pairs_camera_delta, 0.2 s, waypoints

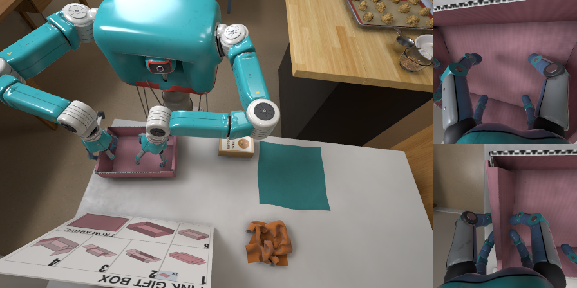R -391 29 747, -9 47 88, 73 63 -27, 30, tips 0 -25 121, 19 0 119, 0 19 119, -24 0 121. L -237 33 761, -36 45 82, 64 -52 57, 100, tips 0 57 123, 57 0 123, 0 -57 123, -57 0 123. Base. Camera 1488, 5 -46 -88

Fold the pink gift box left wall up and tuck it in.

R: position x=-2 y=+2 z=+4 rotation rx=+0.1 ry=+0.3 rz=-0.2 grip=-15 thumb thumb_x=+0 thumb_y=+11 thumb_z=-4 index index_x=-6 index_y=-1 index_z=-1 middle middle_x=-1 middle_y=-6 middle_z=-1 ring ring_x=+17 ring_y=-1 ring_z=-7 | L: position x=+0 y=+5 z=+9 rotation rx=+0.0 ry=-0.8 rz=+0.4 grip=+1 thumb thumb_x=+0 thumb_y=+0 thumb_z=+0 index index_x=+0 index_y=+0 index_z=+0 middle middle_x=+0 middle_y=+0 middle_z=+0 ring ring_x=-2 ring_y=+0 ring_z=+0 | base forward=+0 left=+0 turn_left=+0.0
